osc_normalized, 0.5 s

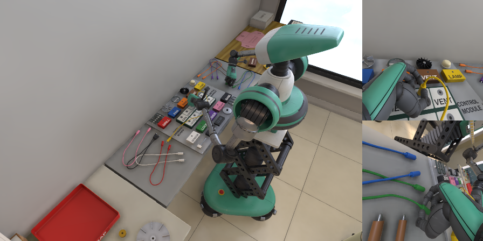R 379 -370 822, 25 23 -94, -68 74 0, 2, tips 18 35 106, 19 59 107, 6 45 62, -10 43 56, -22 42 51. L 463 -70 871, 10 -76 -65, -99 -10 -3, 2, tips 20 -35 106, 19 -58 107, 7 -45 63, -10 -43 56, -22 -42 51. Base. Camera -98 951 1942, 37 -55 -75, -83 -56 0

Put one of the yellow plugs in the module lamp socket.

[0.000, 0.000, 0.000, 0.000, 0.000, 0.000, 1.00, 0.000, 0.000, 0.000, 0.000, 0.000, 0.000, 0.000, 0.000, 0.000, 0.000, 0.000, 0.000, 0.000, 0.000, 0.000, -0.006, 0.013, -0.008, 0.177, 0.029, 0.008, 0.99, 0.000, 0.000, 0.000, 0.000, 0.000, 0.000, 0.000, 0.000, 0.000, 0.000, 0.000, 0.000, 0.000, 0.000, 0.000, 0.000, 0.000, 0.000]
